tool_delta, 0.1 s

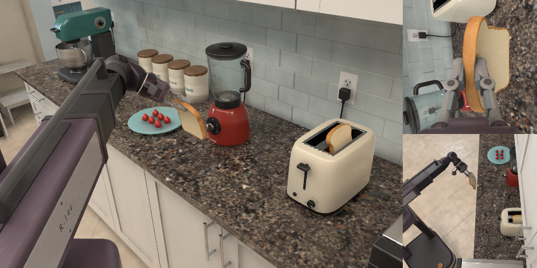R -72 438 918, 83 56 3, -50 76 -41, 9. Camera 783, -3 50 86, 100 6 0

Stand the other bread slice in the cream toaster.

R500500500500500500501
